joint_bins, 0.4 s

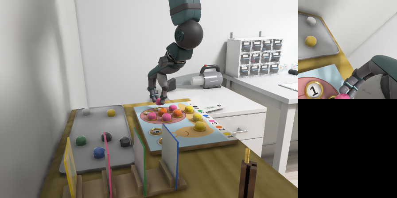R joints 49 82 110 -50 0, 347 -308 853, 1 -1 -100, 65 -76 2, 19, tips 15 30 124, 21 62 126, 4 64 125. Torso joints 919. Camera 323 413 1085, 7 -95 -30, -100 -7 -4

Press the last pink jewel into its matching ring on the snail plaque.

128 128 128 128 128 11 127 128 127 128 128 128 128 128 128 128
